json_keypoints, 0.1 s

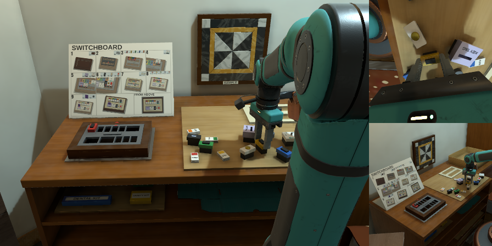R 477 4 825, 0 0 -100, 91 42 0, 44. Camera -379 145 1318, 88 11 -46, 12 -99 -1
{"arm": {"points": [477.0, 3.9, 945.2, 448.3, -9.8, 825.2, 506.1, 17.3, 825.2]}}

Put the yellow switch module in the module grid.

{"arm": {"points": [476.9, 4.1, 959.1, 452.8, -7.4, 839.0, 501.6, 15.6, 839.2]}}
